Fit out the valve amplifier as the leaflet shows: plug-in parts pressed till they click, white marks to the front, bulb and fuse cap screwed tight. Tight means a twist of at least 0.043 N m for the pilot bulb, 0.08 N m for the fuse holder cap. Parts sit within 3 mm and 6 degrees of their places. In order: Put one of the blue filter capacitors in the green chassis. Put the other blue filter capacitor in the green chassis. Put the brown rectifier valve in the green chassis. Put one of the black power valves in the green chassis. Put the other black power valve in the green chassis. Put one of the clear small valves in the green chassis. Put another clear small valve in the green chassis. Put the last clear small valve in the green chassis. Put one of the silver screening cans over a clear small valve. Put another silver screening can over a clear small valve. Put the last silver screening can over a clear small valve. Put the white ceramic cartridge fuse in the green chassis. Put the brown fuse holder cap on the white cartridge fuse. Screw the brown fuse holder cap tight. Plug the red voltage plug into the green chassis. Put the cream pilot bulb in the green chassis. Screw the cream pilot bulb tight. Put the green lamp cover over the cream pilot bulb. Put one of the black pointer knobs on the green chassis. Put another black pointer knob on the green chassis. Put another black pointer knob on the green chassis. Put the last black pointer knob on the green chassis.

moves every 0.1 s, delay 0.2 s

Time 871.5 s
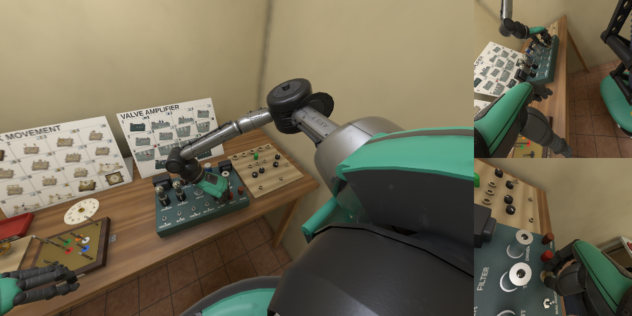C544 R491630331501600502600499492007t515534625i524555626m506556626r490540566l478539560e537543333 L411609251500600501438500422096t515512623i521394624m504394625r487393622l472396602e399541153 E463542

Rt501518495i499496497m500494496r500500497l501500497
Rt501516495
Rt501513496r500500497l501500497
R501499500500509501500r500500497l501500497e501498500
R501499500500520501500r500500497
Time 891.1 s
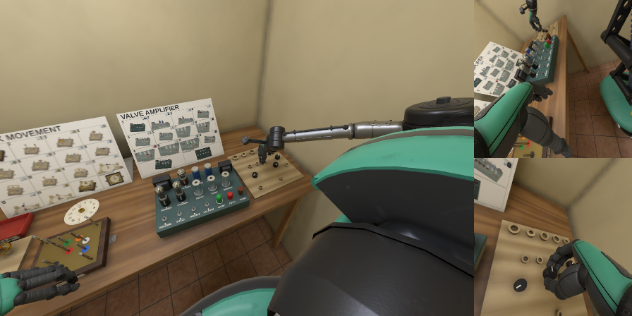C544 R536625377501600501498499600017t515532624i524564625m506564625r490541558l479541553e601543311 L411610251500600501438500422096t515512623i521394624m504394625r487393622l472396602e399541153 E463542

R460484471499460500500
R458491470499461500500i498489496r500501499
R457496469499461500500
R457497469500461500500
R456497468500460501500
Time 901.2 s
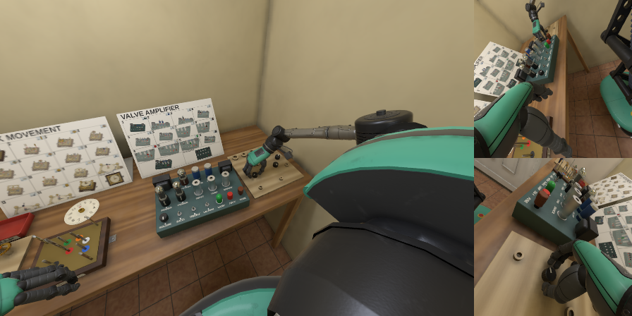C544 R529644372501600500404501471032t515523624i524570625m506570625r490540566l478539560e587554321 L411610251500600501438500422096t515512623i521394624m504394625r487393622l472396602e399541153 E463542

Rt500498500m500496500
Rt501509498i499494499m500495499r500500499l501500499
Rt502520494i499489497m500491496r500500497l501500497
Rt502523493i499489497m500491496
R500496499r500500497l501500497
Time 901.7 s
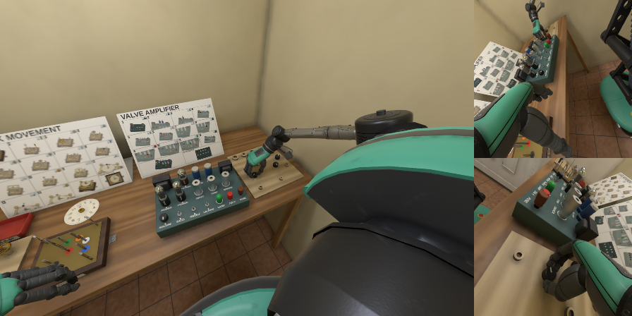C544 R529644372501600500404501471020t515528624i524564625m506563625r490540566l479539559e587554321 L411610251500600501438500422096t515512623i521394624m504394625r487393622l472396602e399541153 E463542

R500488499t501521493i498488496m499489496r500500497
R500477500500499500500t502521493r500500497l500500498
R500468500500497500500t502522492i497487496r500500497l500500498
R497459499500493500500m500489495r500501497l500500498
R494452495500488500500t502524491r500501497l500501498
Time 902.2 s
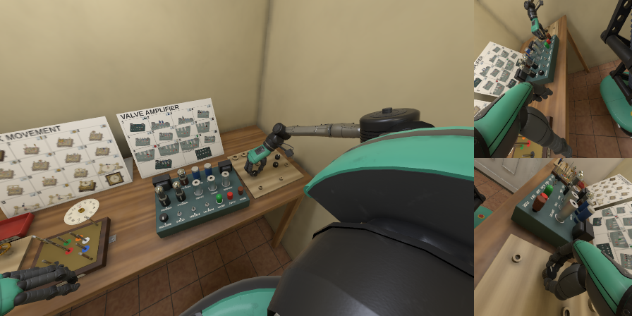C544 R529640371501600500404501471017t515531624i524563625m506562624r490540561l479540555e589552320 L411610251500600501438500422096t515512623i521394624m504394625r487393622l472396602e399541153 E463542

R483452487500485499500t503525491i498487495m500488495l500501498
R468460476499482499500r500501498
R456473467499481500500
R450487462499481500500t502523491m500489495r500501499l500501499e482500512
R447496460500481500500
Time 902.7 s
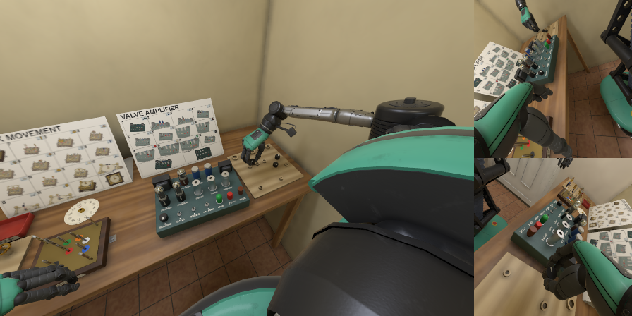C544 R522618366501600501413501451017t515531624i523563625m506562625r490541557l478541552e591546319 L411610251500600501438500422096t515512623i521394624m504394625r487393622l472396602e399541153 E463542

R446499460500481500500i498488496m500490495r499502499
R447500459499481500500
R447500459499481500500
R447500459500481501500e456508514
R447500459500481501500e451506512
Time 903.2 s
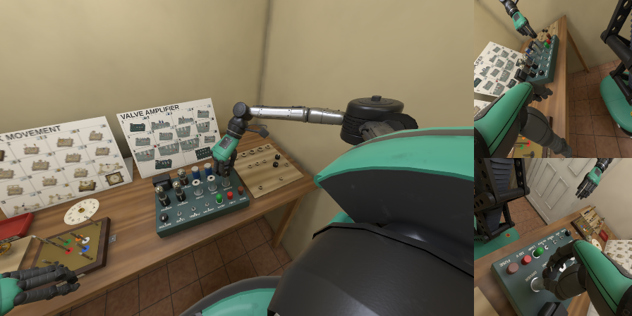C544 R495614346501600501434501424017t515531624i523563625m506563624r490543556l478542551e578549327 L411609251500600501438500422096t515512623i521394624m504394625r487393622l472396602e399541153 E463542

R448502460500481500500e447506509
R450504462500482500500e445508505
R456510466500485501500e451510500
R465517473500489501500e460512496
R477523482500494501500e472512495
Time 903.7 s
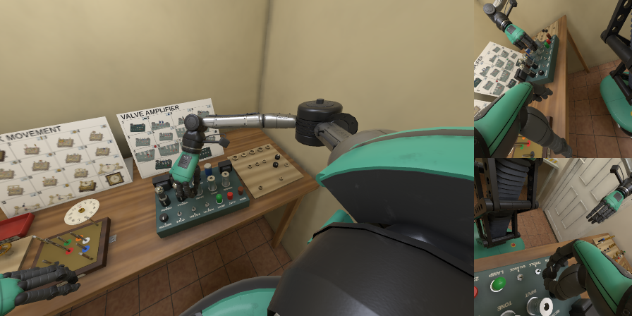C544 R467616325501600501464501407017t515531624i523563625m506563624r490543556l478542551e551553332 L411610251500600501438500422096t515512623i521394624m504394625r487393622l472396602e399541153 E463542

R488524490500497501500e483511496
R495518496
R499509499500500500500
hold
hold
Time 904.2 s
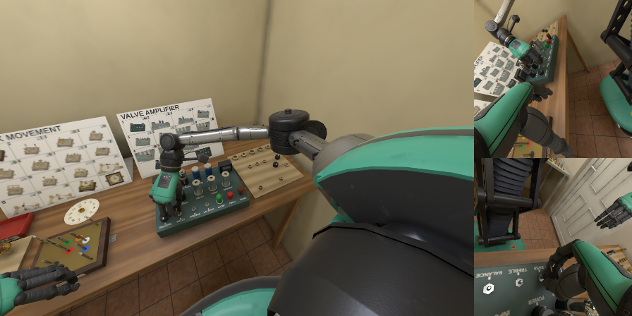C544 R456626317501600501475501403017t515531624i523563625m506563624r490543556l478542551e538559330 L411610251500600501438500422096t515512623i521394624m504394625r487393622l472396602e399541153 E463542

hold
R500503502498499499500
R500506503496498499500
R500508502497498499500
R500508501
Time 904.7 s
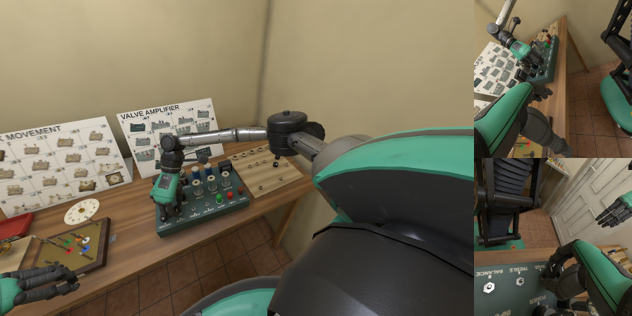C544 R456627317502600499476499403017t515531624i523563625m506563624r490543556l478542551e537559330 L411610251500600501438500422096t515512623i521394624m504394625r487393622l472396602e399541153 E463542

R501512500
R501516500
R500512500t502523491i498486495m500488495
R500506500
hold
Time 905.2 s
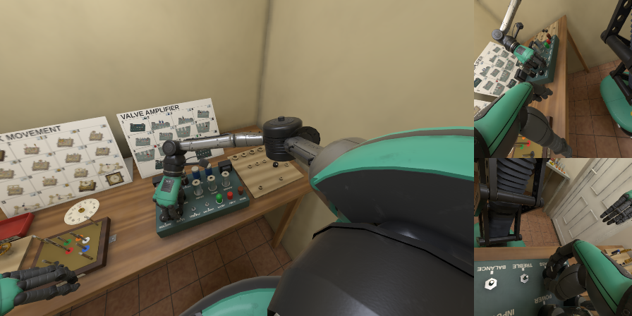C544 R456633318502600497477497403017t515531623i523563625m506563624r490543556l478542551e535562329 L411610251500600501438500422096t515512623i521394624m504394625r487393622l472396602e399541153 E463542

hold
R501508501
R501510500500499499500
R501510500
Rt503525491i498488496m499489496
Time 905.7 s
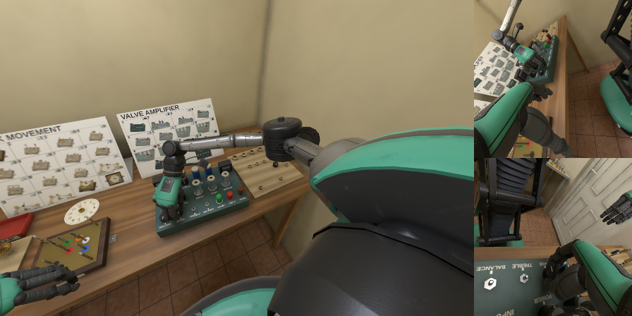C543 R456633318502600497477497403017t515531623i524563625m507562624r490543556l478542551e534563329 L411610251500600501438500422096t515512623i521394624m504394625r487393622l472396602e399541153 E463542

hold
hold
R501503501
R501499501
R501498501
hold
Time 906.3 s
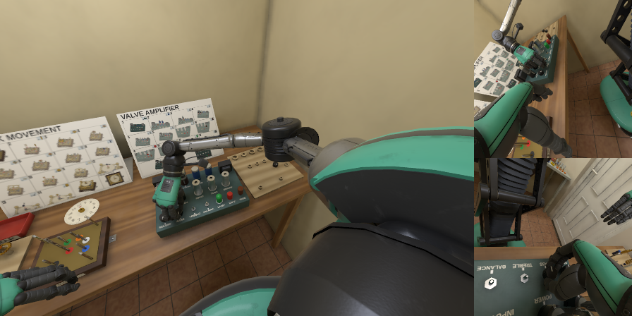C544 R456633318502600497478498403016t515531623i524563625m506562624r490543556l478542551e534563329 L411610251500600501438500422096t515512623i521394624m504394625r487393622l472396602e399541153 E463542

hold
hold
R500500500t501512496i499493498m500494497
R500501500t501500500i501500500m500499500
Rt500499500i500501500m500501500
Rt500499500i500502500m500502500
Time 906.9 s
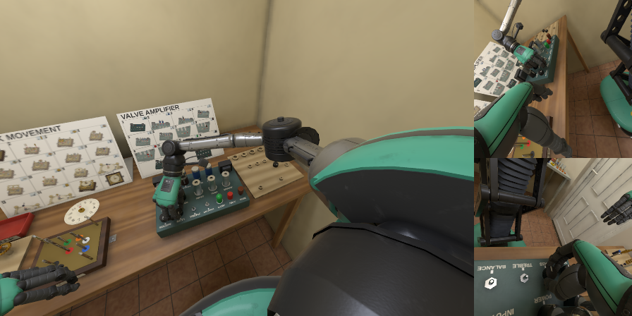C544 R456632317503600497478498403018t515530624i525564625m506563625r490543556l478542551e534563328 L411610251500600501438500422096t515512623i521394624m504394625r487393622l472396602e399541153 E463542

Rt500499500i499502500m500502500
Rt500498500i500503500m500503500
Rt500495500i500504500m500505500r500498504l500499503
Ri500503500r500499504
Rr500498507l501498506
R501494500t500497500i499502500m500502500
R502484501r500500503l500500503e505490504
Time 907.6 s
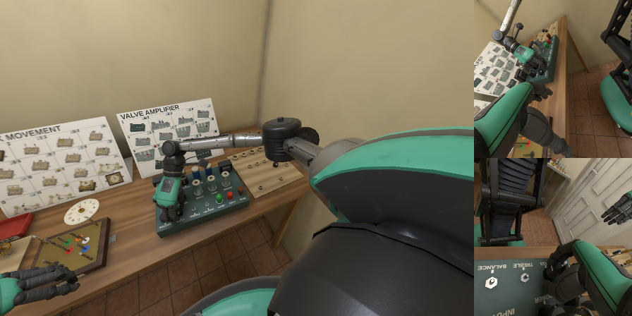C544 R456633317503600497478498403029t515525624i524569625m506569625r490542559l478541553e534563328 L411610251500600501438500422096t515512623i521394624m504394625r487393622l472396602e399541153 E463542

R505473504500503500500i500502500r500500502l500500502e512486506
R511467508500508500500r500500502e522483508
R523467516500515500500
R535473524500523500500r500500501l501500501
R545483531500529500500
